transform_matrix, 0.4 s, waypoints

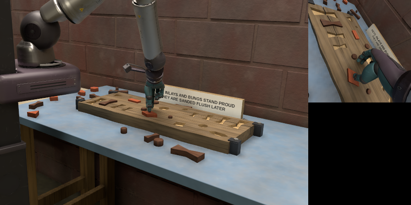R 485 -40 71, 0 1 -100, 70 71 0, 41, tips 15 19 124, 24 74 125, 6 75 125, -10 40 66, -21 39 60. Base. Camera -400 -976 444, 67 69 -27, 72 -69 3
matrix: -0.710 0.704 -0.002 0.485 0.704 0.710 0.006 -0.040 0.006 0.003 -1.000 0.071; gripper: 0.041; thumb: 0.015 0.019 0.124; index: 0.024 0.074 0.125; middle: 0.006 0.075 0.125; ring: -0.010 0.040 0.066; little: -0.021 0.039 0.060
base: 0.000 0.000 0.000

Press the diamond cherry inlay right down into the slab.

matrix: -0.711 0.704 0.000 0.482 0.704 0.711 0.005 -0.041 0.003 0.004 -1.000 0.048; gripper: 0.040; thumb: 0.014 0.018 0.124; index: 0.024 0.075 0.125; ring: -0.010 0.040 0.065
base: -0.001 0.000 0.000
